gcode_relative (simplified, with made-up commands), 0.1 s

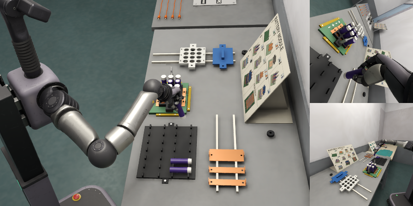R 464 -309 160, 22 -22 -95, 82 57 6, 9, tips 13 24 104, 13 54 105, 5 38 53, -8 35 48. Base. Camera -195 -1310 1263, 36 65 -67, 82 -56 -9

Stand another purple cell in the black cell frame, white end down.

G91 G1 X8.7 Y20.0 Z5.8 A1.9 B0.9 C-2.8 S0.0
